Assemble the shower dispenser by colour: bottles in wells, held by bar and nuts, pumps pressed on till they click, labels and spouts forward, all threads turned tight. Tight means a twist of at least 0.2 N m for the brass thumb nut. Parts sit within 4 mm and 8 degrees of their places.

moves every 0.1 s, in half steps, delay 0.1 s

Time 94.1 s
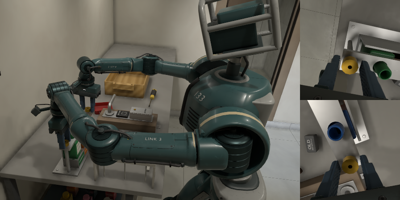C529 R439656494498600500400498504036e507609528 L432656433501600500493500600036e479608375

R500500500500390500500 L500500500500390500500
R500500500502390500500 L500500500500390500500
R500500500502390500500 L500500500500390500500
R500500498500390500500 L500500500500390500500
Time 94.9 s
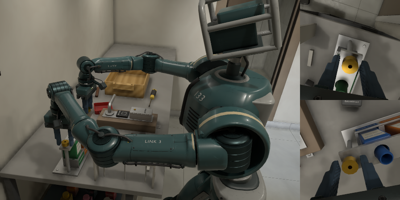C529 R439656494499600499493499400036e507607528 L432656434501600500400501495036e479610376

R500500500500476500500 L500500500500476500500
L500500500
hold
R500500500500502500465 L499500498500502500465
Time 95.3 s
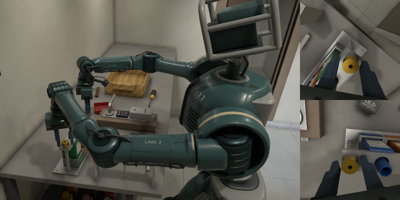C529 R439656494500600499522499403036e507607528 L432656434500600500406500467036e479611376

hold
L500500500
hold
R500500500500506500500 L500500500500508500500
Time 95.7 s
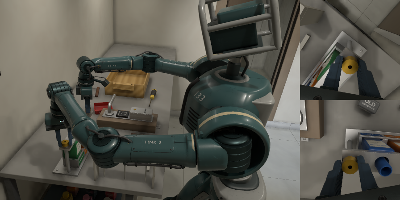C529 R439656494500600499522499402026e507607528 L432656433501600500405500467026e479611376

R500500500500546500500 L500500500500546500500
R500500500500586500500 L500500500500586500500
R500500500498606500500 L500500500500606498500
R500500500498610500500 L500500500500610498500
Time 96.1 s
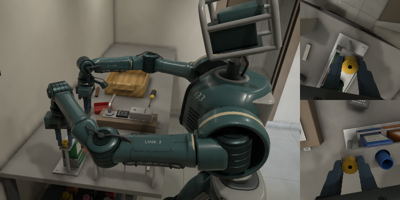C529 R439656494499600499479499402026e507607528 L432656433500600500401500510026e479610376

R500500500499610498500 L500500500500610500500
R500500500498612500500 L500500500498612500500
R500500500498612500500 L500500500499610498500
R500500500498612500500 L500500500499610498500
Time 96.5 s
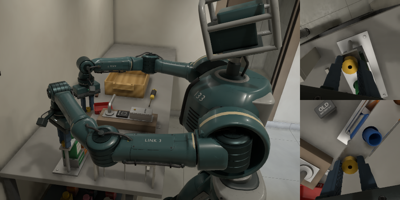C529 R439656494499600499414499449026e507608528 L432656433500600500440500580026e479608375

R500500500498610500500 L500500500499610498500
R500500500498610500500 L500500500500612500500
R502500500498610500500 L500500500500612500500
R502500500498610500500 L500500500498612500500e502504500
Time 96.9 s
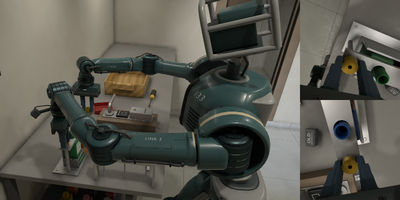C529 R439656494499600499404500528026e507609528 L432656433500600500517500599026e479607375

R502500500498612500500 L500500500498612500500
R502500500499612498500 L500500500498610500500
R502500500499612498500 L500500500498610500500
R502500500499610498500e499512496 L500500500498612500500
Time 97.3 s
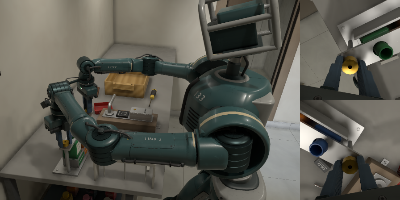C529 R439656494499600499455500589026e507611527 L432656433500600500584500554026e479607375

R502500500499610498500 L500500500498612500500
R502500500499610498500 L500500500499610498500
R502502500498610500500 L498500500499610498500
R502502500498610500500 L498500500500610500500
